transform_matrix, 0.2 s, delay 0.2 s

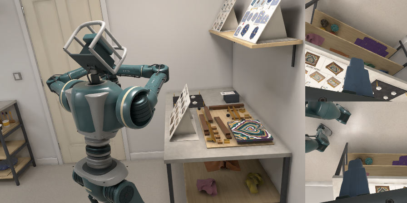R 252 149 317, 0 0 -100, 66 75 0, 0. L 439 368 318, 26 -22 -94, 65 76 1, 0. Base. Camera -633 -881 770, 72 61 -33, 61 -78 -11
right matrix: -0.751 0.660 0.000 0.252 0.660 0.751 0.004 0.149 0.002 0.003 -1.000 0.317; gripper: 0.000
left matrix: -0.713 0.650 0.264 0.439 0.613 0.760 -0.216 0.368 -0.341 0.008 -0.940 0.318; gripper: 0.000
base: 0.000 0.000 0.000

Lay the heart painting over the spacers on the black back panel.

right matrix: -0.751 0.660 0.000 0.252 0.660 0.751 0.003 0.149 0.002 0.002 -1.000 0.317; gripper: 0.001
left matrix: -0.713 0.650 0.264 0.439 0.613 0.760 -0.216 0.368 -0.341 0.007 -0.940 0.318
base: -0.027 -0.038 -0.020
